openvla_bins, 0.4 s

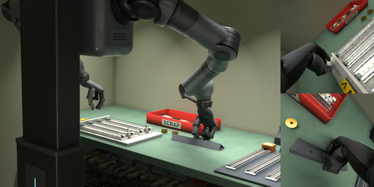R 236 190 1673, -36 88 -30, 65 47 59, 6, tips 18 30 108, 25 60 109, 6 44 75, -13 40 67. L -209 61 1945, -2 99 16, -78 8 -62, 16, tips 17 -30 124, 25 -63 125, 6 -63 124, -13 -40 67. Base. Camera 1331, 2 -99 -16

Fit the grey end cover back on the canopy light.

128 128 128 128 128 128 11 128 129 127 128 125 127 128 128 128 128 128 128 128 128 128 128 128 128 43 128 128 128 128 128 128 128 128 128 128 128 128 128 128 128
